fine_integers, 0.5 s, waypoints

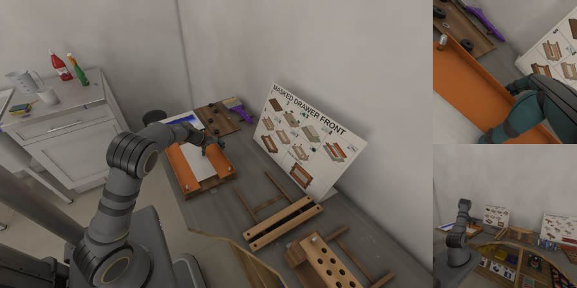R 491 317 43, 4 5 -100, 100 0 4, 81, tips 13 -7 104, 18 88 105, 3 86 106. Base. Camera 262 -261 703, 28 65 -71, 89 -44 -5
49114,31653,4298,-22186,-22172,-947,8060,1254,-662,10404,1801,8767,10475,282,8565,10556,0,0,0

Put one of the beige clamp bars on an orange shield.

49109,31664,5990,-22182,-22168,-956,8060,1298,-679,10408,1786,8626,10547,381,8691,10557,1,-5,0
